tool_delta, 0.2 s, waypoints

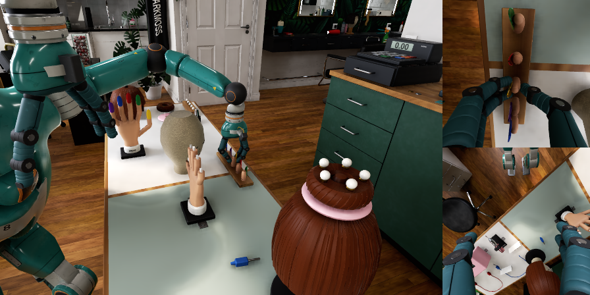R -213 192 349, 0 100 0, 32 0 95, 126, tips 0 -75 146, 12 74 147, -12 74 147. L 51 492 837, 1 100 -1, -94 1 -33, 10, tips 0 14 145, 12 -15 146, -12 -12 146. Camera 533, 1 47 88, 100 -2 0

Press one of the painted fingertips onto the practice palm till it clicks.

R500500500 L500500500500500500490t500484492i500515494m500512495
